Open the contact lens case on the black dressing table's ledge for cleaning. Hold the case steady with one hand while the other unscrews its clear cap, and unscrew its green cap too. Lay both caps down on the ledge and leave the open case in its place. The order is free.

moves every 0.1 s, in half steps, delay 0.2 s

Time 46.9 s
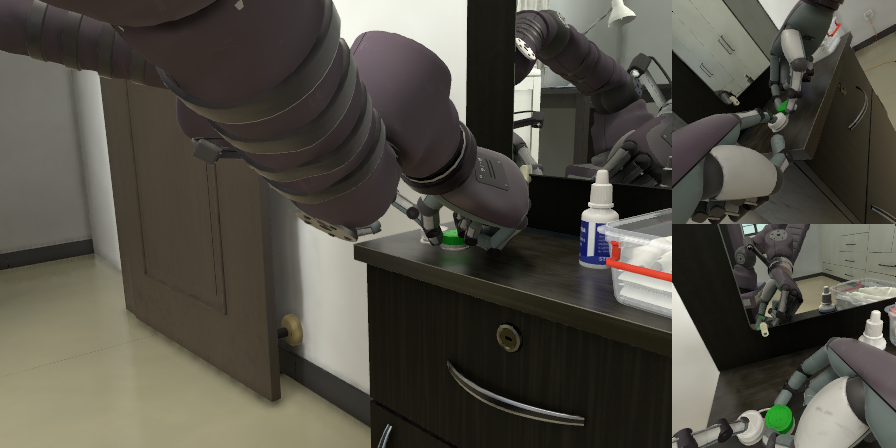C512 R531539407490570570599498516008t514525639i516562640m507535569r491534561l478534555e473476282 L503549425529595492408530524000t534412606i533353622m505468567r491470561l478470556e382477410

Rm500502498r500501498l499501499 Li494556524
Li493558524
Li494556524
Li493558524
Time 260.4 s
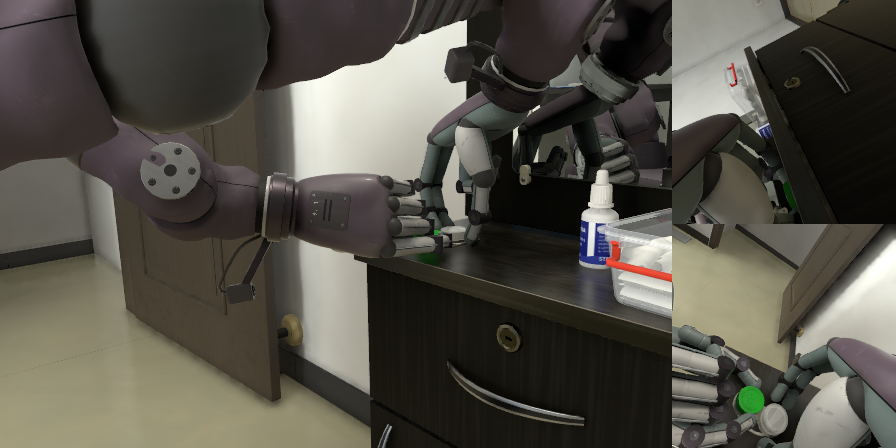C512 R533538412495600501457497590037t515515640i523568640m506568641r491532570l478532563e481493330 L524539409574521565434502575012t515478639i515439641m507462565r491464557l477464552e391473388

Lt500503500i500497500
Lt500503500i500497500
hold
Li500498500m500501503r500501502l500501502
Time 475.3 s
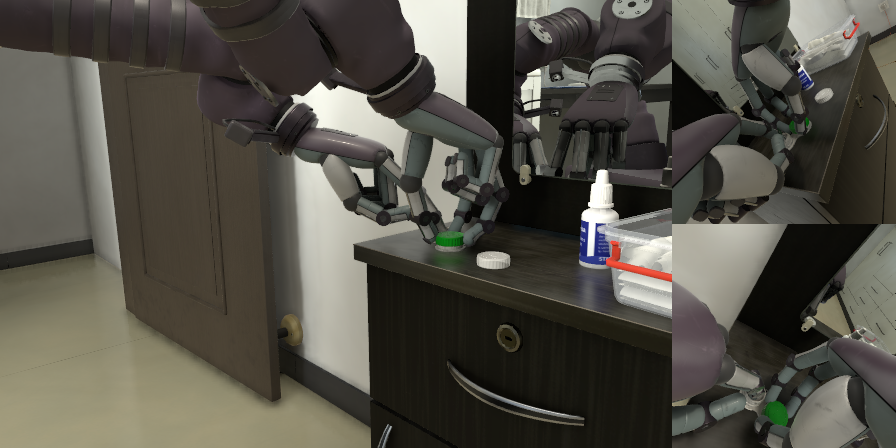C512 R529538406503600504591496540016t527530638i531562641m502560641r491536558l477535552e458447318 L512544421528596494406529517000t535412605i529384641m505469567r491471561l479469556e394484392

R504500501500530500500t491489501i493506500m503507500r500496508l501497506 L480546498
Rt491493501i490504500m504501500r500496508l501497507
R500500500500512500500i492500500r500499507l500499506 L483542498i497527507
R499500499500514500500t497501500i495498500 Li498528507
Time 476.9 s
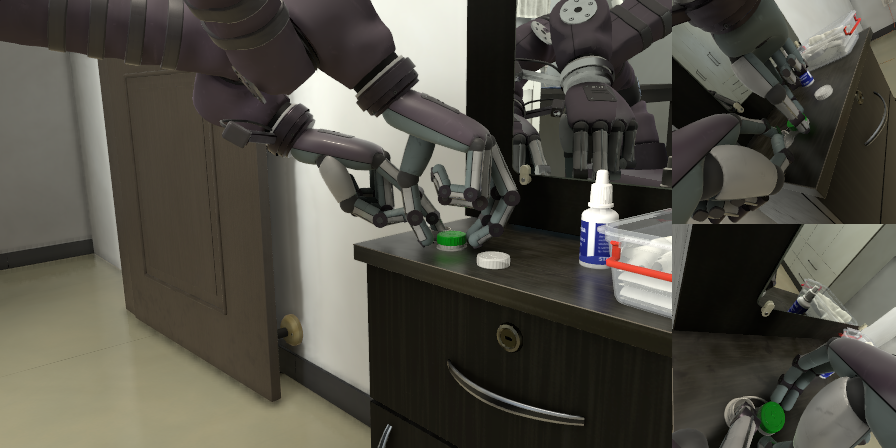C512 R530538406504600502599496487034t515517640i523564640m506567641r491532570l478532563e459451329 L511545422527596495405528516000t535412605i530381639m505469567r491471561l479469556e393481391

hold
Ri500501500
hold
hold
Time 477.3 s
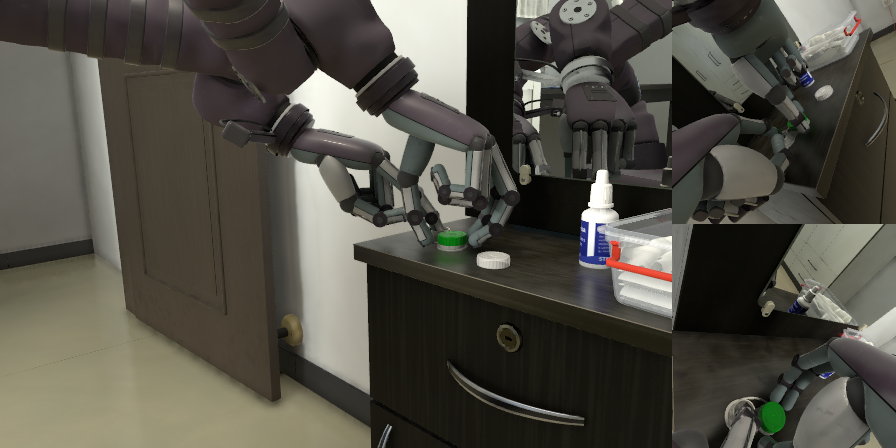C512 R530538406504600502599496487034t515517640i523566641m506567641r491532570l478532563e459451329 L511545422527596495405528516000t535412605i530381640m505469567r491471561l479469556e393481391

R500500503
R502498504
hold
R502498504 Li496532507
hold
R500498503
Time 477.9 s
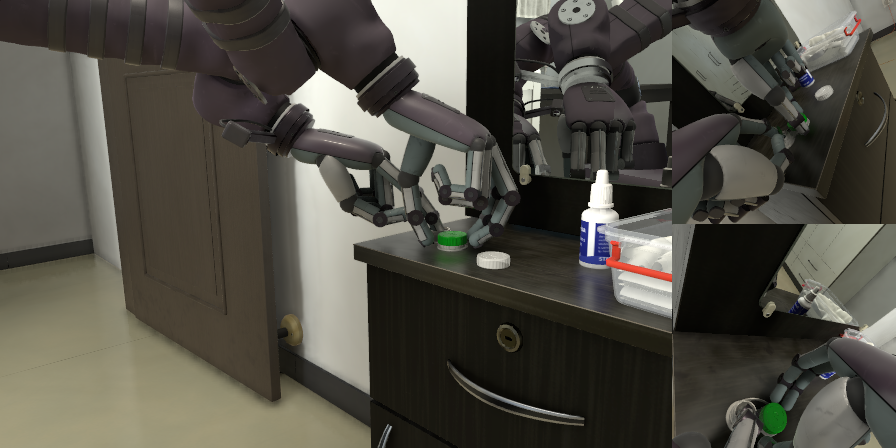C512 R530538407504600502599496487034t515517640i524566640m506567641r491532570l478532563e460451329 L511545422527596495405528516000t535412605i531382640m505469567r491471561l479469556e393481391

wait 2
R499498501 Li496532507
Rt500505500i500496500m500495500
hold
R500498500t500505500i500496500m500494500 Li495532507
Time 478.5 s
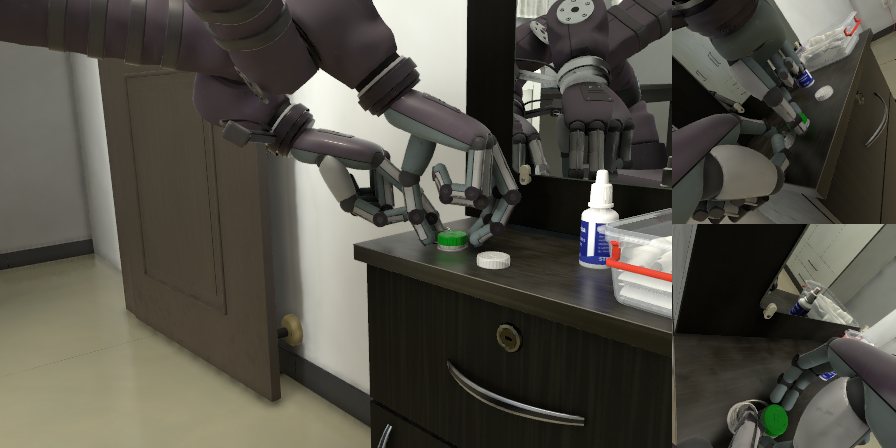C512 R530538407504600502599496487034t515517640i524566640m506567641r491532570l478532563e460452330 L511545422527596495405528516000t535412605i530382640m505469567r491471561l479469556e393481391

Rt500504500i500496500m500494500
Rt500499500i500496500m500499499
Ri500499500
Rt501515497i499495498m500492497r500501499l500500499
Rt502529491i498489495m500486494r500500496l500500497
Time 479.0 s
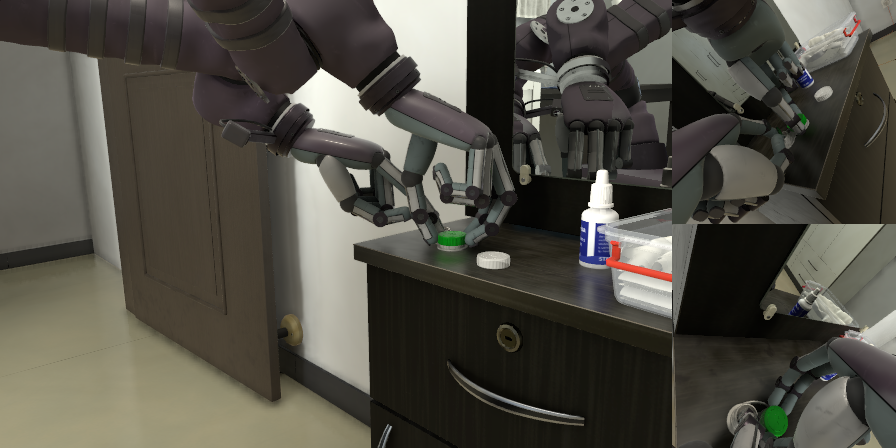C512 R531538407504600502599496487026t515520640i524561641m506562640r491532570l478532563e460452330 L511544421527596495405528516000t535412605i529382640m505469567r491471561l479469556e393481391

Ri498487495m500485494 Li496532506
Rt502527492i498487495r500500496l500500497
Rr500501496l500500497
hold
Rr500501497l500501497
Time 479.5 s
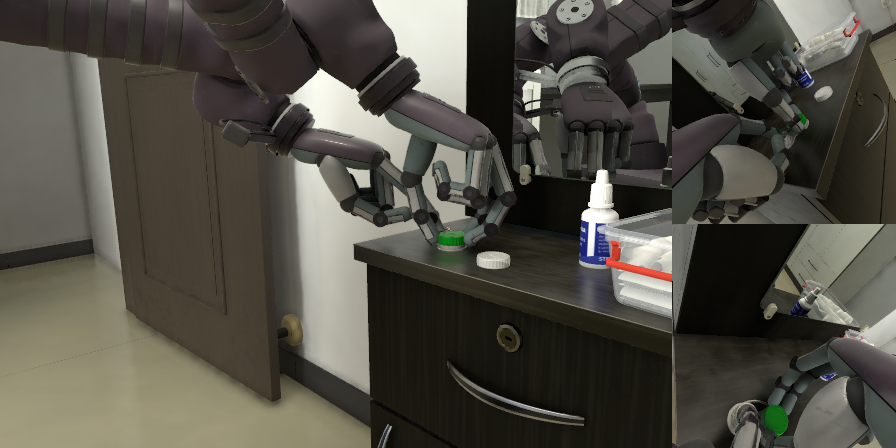C512 R530538407504600502599496487022t516523639i524560640m507560640r491532565l478532559e460452330 L511544421527596495405528516000t535412605i529382640m505469567r491471561l479469556e393481391

Rr500501497l500501497
hold
Rm499485494r500501497l500501497
Li496531506
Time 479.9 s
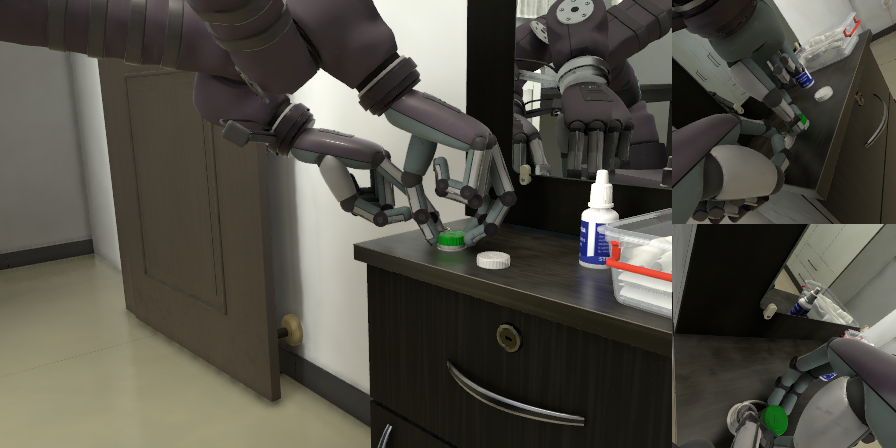C512 R530538407504600502599496487022t516523639i524559640m507560640r491534561l478533555e460452330 L511544421527596495405528516000t535412605i529382640m505469567r491471561l479469556e393481391

hold
Rr500502499l499501499
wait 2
R497498500500490500500t502529491i497487495m499485492l500501499 Li497530507
R496498502500482500500 L486546498
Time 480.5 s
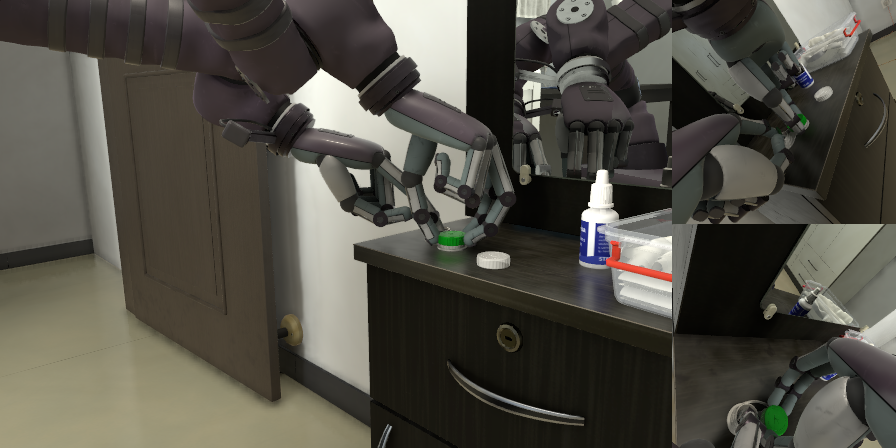C512 R530538407504600502599496487022t516523639i524559640m506560641r491536558l477534552e460452330 L511544421527596495405528516000t535412605i529382640m505469567r491471561l479469556e393481391

R494498500500476500500e502494474
R494498500500474500500 L487546496
R494498500500480500500t501533489i497484494m500483492 L487548496i496530506
Rt501536486i497481492m500481490
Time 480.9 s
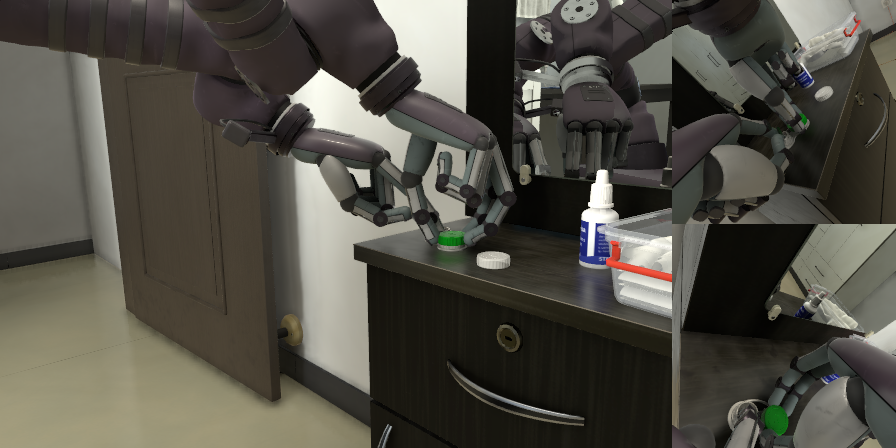C512 R530538407504600502600496496021t517524639i524560640m505559640r491536558l477535551e460451327 L511544421527596495405528516000t535412605i530383640m505469567r491471561l479469556e393482391

Rt500540484i497479491m500479489
hold
Rt499539484 Li496528506
hold
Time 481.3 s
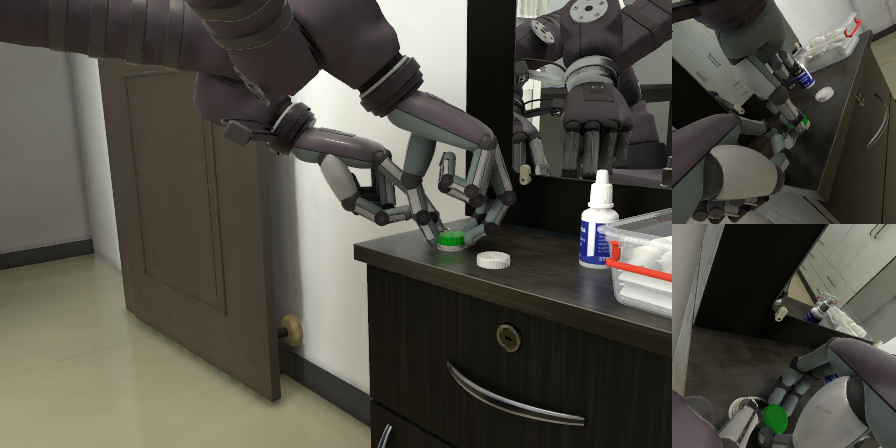C512 R530538407504600502600496503020t518525639i524560640m505559640r491536558l477535551e460451326 L512544421528596495405528516000t535412605i530384641m505469567r491471561l479469556e394482391

R496498502501496501500t499540483i495478491m500478489 Li496527506
R493496502501488501500 L487548496
R493498502500482500500
R490498502500478500500i497477490 L488548495i496526505
R492498503500482500500 L488548495
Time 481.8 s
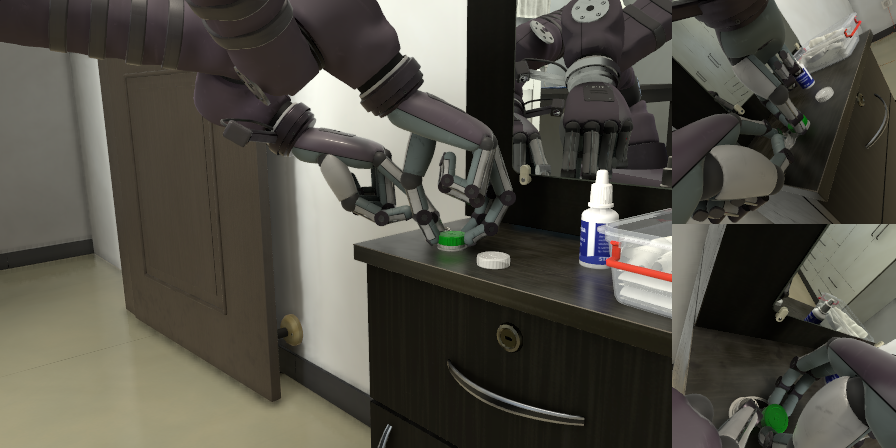C512 R530538407504600503600496505020t518525639i523561641m505560640r491536558l477535551e460450325 L512544421528596494405528516000t535412605i530384641m505469567r491471561l479469556e394482392

R492498503501486501500t497540483m500477488 Li496525505
Li496524505
hold
Rt495539483 Li497523505
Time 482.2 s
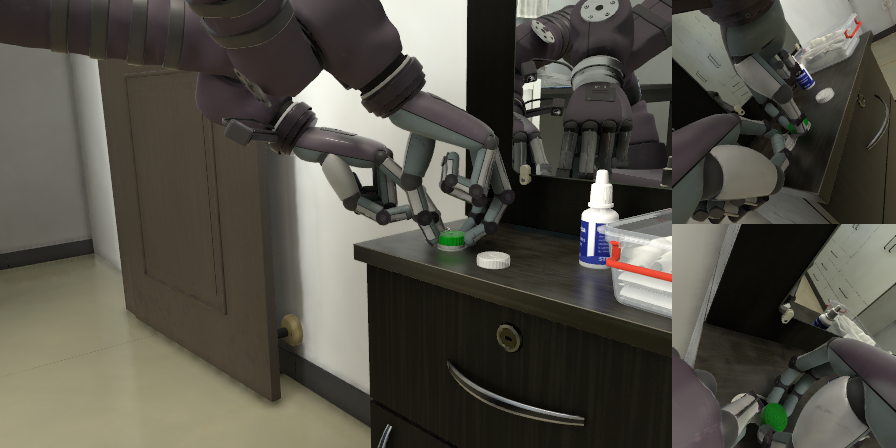C512 R530538407504600503599496513020t520526639i526561641m505560640r491536558l477535551e460449323 L512544421528596494406528516000t535412605i529386641m505469567r491471561l479469556e394482391

Li497522505
Rt495541483 Li497521505
R489498506499486501500t495541481i494476489m499476487 L488550495
R486498506499476501500 L491550495i497520505
R483498506501468501500 L493550493i497519505
R483498506501464501500t493541482 L493550493
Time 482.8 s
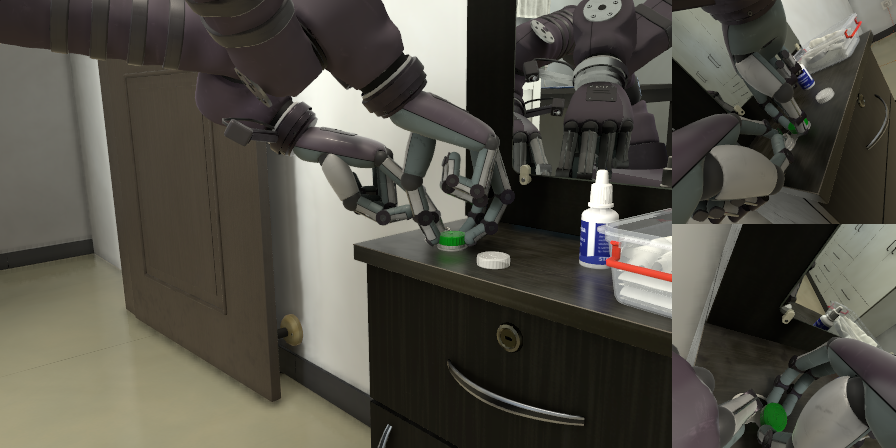C512 R530538406504600503599496516020t520526639i525561641m506560640r491536558l477535551e459449322 L512544421528596494406529516000t535412605i529386641m505469567r491471561l479469556e394483392

R483498509501472501500 Li496517504
Rt494539483i495472488 Li496515504
Li496514504
Li497513503
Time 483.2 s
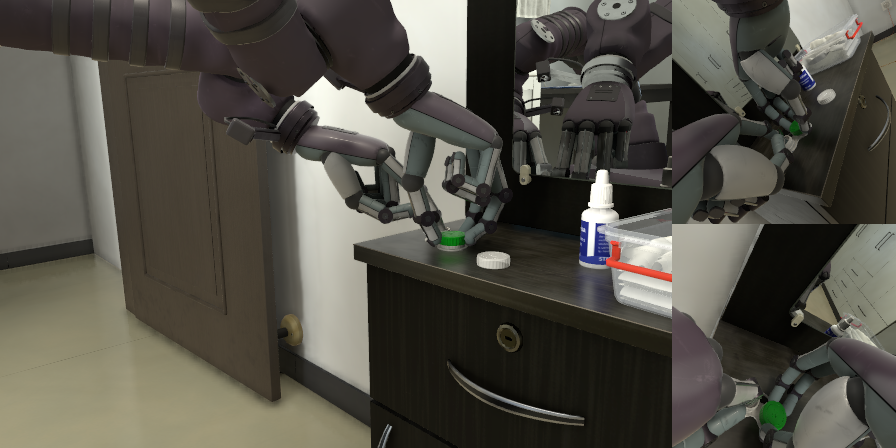C512 R530538406504600503595496529020t519527639i525563641m505560640r491536558l477535551e459448320 L513544421528596494406529517000t535412605i530389642m505469567r491471561l479469556e394484392

R485498511 Li497512503
Li497510503
R485498511501490501500t498546476i491468484m499472483 Li497508503
R483498509501484501500t498548474i491466483m499471482 L490552493
R483498509501480501500m499470482 L493552493i497507503
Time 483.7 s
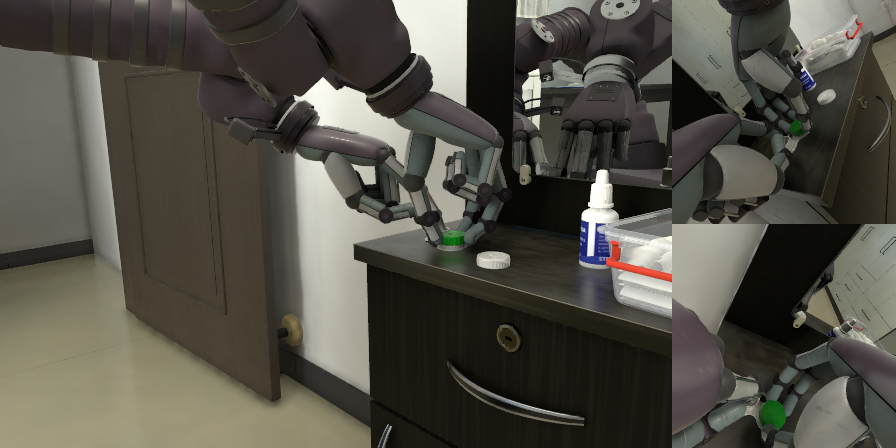C512 R530538406504600503595496531019t517528639i527563641m506560640r491536558l477535551e459448319 L513544421528596494406529517000t535412605i529388642m505469567r491471561l479469556e394484392

R482498508500476503500i493464482 Li497506502
R482498508500480503500t498547475i495463481 L493554493
Li497505502
Rt511550472i493463483m500471483 Li498503502
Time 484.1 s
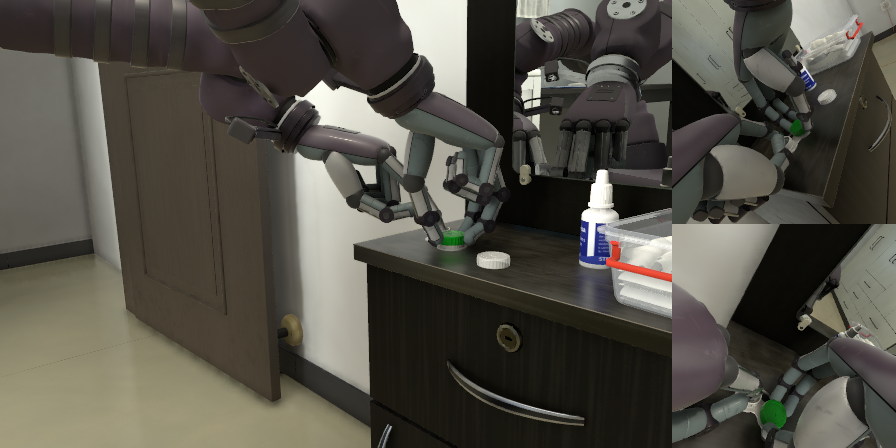C512 R529538406503600503592495538019t517529638i524565641m504559640r491536558l477535551e459448318 L513543422528596494406529517000t535412605i529389642m505469567r491471561l479469556e394485392

Rt512534480i498490498m498473487 Li499511504
R499498499500498500500i499497502m498472486
Rt504490507i504515512m500498502r500496512l500496511 Li500520507
Rt504490507i504512510m500496501 Li500520508
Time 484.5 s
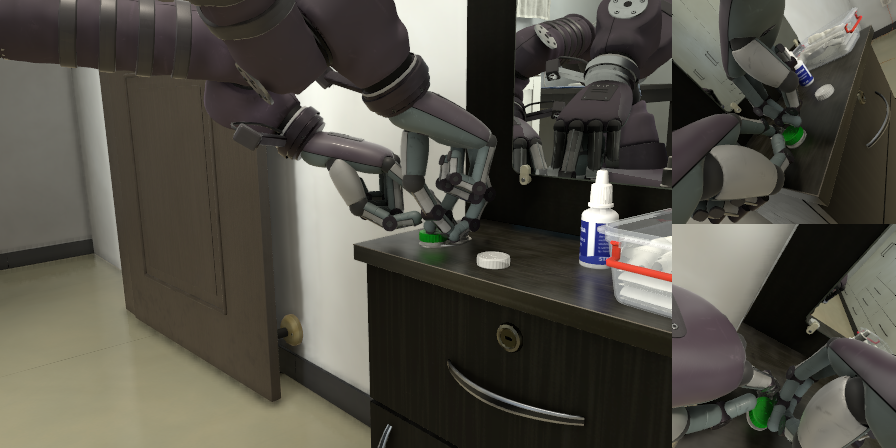C512 R527538407502600504590496543000t511548633i520533630m507553640r491536558l477535551e458447318 L514546421526596495405527516000t535412605i528372636m505469567r491471561l479469556e395487391

Rm499495500 Li500521508
R500500500m500493499l500500503 L500498500500500500500i500522508
Rt504499501i503509505m500495497 Li500524509
Rt507521491i500499500m499484491r500500498l500501498 L497500500i500525508
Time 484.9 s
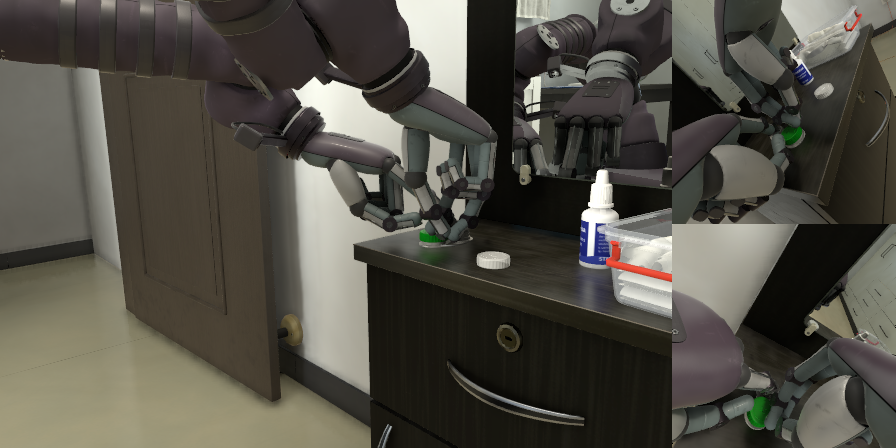C512 R527537407502600504590496544000t511543638i521535635m506553642r491532570l477531562e458447317 L514546421527596495405527516000t535412605i529373636m505469567r491471561l479469556e395487391

Rt510538478i497491495m498475484r500500496l500500497 Li500524507
Rt511545468i495486491m497470479l500500497
Rt509535477i497491494m498473483r500501496l500501497
Rt507527484i498495497m499477486r500501496l500501497 Li500515504
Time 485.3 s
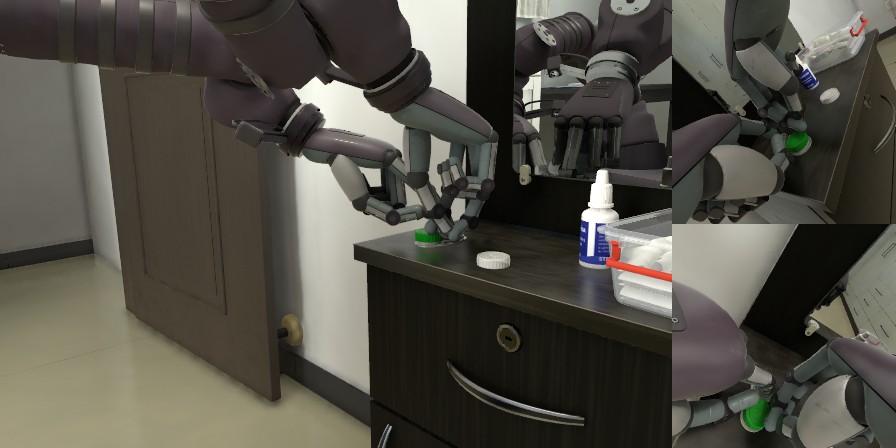C512 R527537407502600504590496544000t512549636i520534634m506553642r491532567l477532560e458447317 L515544421529596494406529515000t535412605i529386641m505469567r491471561l479469556e395486391

Rt506515491i501501501m499483491l500501497
Rt505508495i503504503m499487494r500501497l500501497 Li500513503
Rt504500498i504507505m500492496r500501497l500501497
Rt504509495i503504503m499488494r500501497l500501497 Li499512503
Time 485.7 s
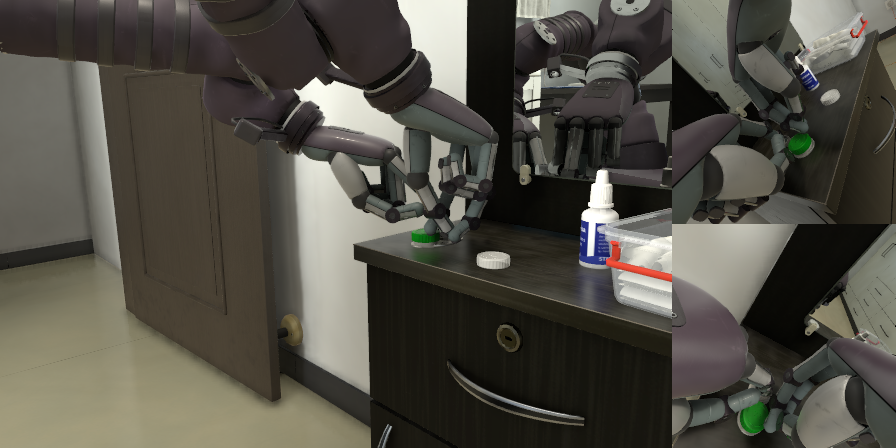C512 R527537407502600504590496544000t513548636i521533634m506552642r491534562l477533556e458447317 L515544421529596495406529515000t535412605i529388642m505469567r491471561l479469556e395486391

Rt504507496i503505503m500490495r500501497l500501497 Li500511503
R499500501500504500500t503504497i504507504m500493496r500500499l500500499 L491516498i500510502
R499498501500508500500t502490501i505517506m501502499r500499504l500499504 L491512498i500509502
R497492500500516500500t501475503i506528507m500514500r500498507l500498506 Li500508502
